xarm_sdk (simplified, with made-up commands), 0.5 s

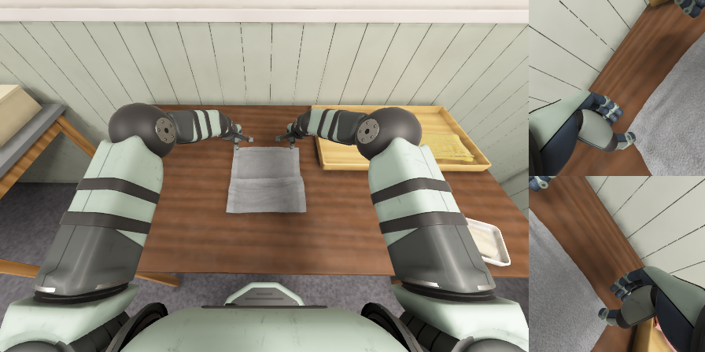R 688 -105 52, 1 0 -100, 100 9 1, 30, tips 12 18 104, 18 61 105, 3 61 105, -10 61 103. L 683 107 52, 1 0 -100, -100 8 -1, 31, tips 13 -17 105, 18 -61 105, 3 -60 105, -10 -61 102. Base. Head 0 55. Camera 128 0 623, 57 0 -82, 0 -100 0
right.set_servo_cartesian([687.7, -105.2, 51.6, 179.4, 0.1, 95.4])
right.set_gripper_position(321)
right.move_thumb(12.5, 17.7, 104.3)
right.move_index(17.6, 60.9, 105.5)
right.move_middle(3.1, 60.6, 105.1)
right.move_ring(-10.3, 61.2, 102.5)
left.set_servo_cartesian([683.3, 106.9, 51.9, -179.2, -0.1, -94.6])
left.set_gripper_position(323)
left.move_thumb(12.7, -17.5, 104.5)
left.move_index(17.6, -61.1, 104.8)
left.move_middle(3.2, -60.3, 105.0)
left.move_ring(-10.3, -60.7, 102.2)
base.move(0.0, 0.0, 0.0)
head.move(0.0, 55.1)

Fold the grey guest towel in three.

right.set_servo_cartesian([688.4, -112.2, 25.5, 177.3, -0.2, 94.2])
right.set_gripper_position(325)
right.move_thumb(12.1, 16.9, 104.5)
right.move_index(17.6, 61.2, 104.9)
right.move_middle(3.1, 60.5, 105.2)
right.move_ring(-10.2, 61.3, 102.5)
left.set_servo_cartesian([688.0, 102.6, 25.6, -177.2, 0.1, -94.1])
left.set_gripper_position(327)
left.move_thumb(12.5, -16.8, 104.4)
left.move_index(17.7, -61.4, 104.9)
left.move_middle(3.2, -60.2, 105.0)
base.move(-0.1, 0.0, 0.0)
